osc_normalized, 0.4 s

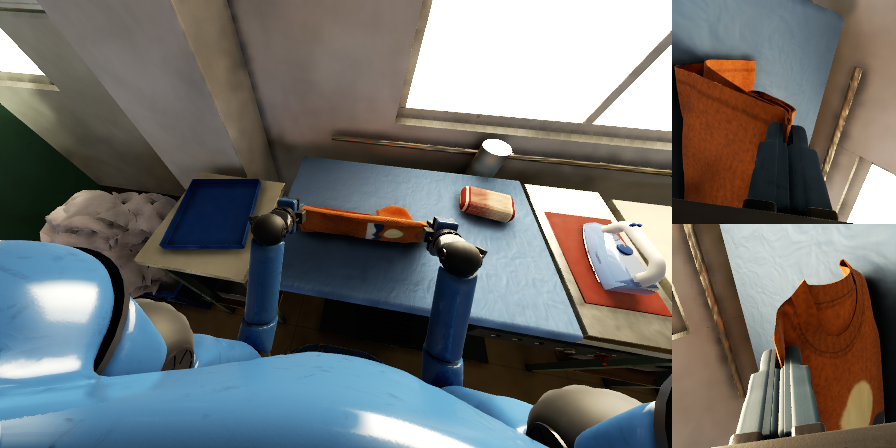R 532 -206 991, 80 0 -60, -60 -1 -80, 4. L 531 212 990, 80 0 -60, 60 1 80, 4. Base. Head 10 55. Camera 101 13 1552, 56 10 -82, 18 -98 0

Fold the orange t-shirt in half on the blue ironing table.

[-0.191, -0.006, -0.182, 0.005, 0.044, 0.000, 1.00, -0.196, 0.003, -0.179, 0.002, 0.048, -0.001, 0.87, 0.000, 0.000, 0.000, 0.000, 0.000]
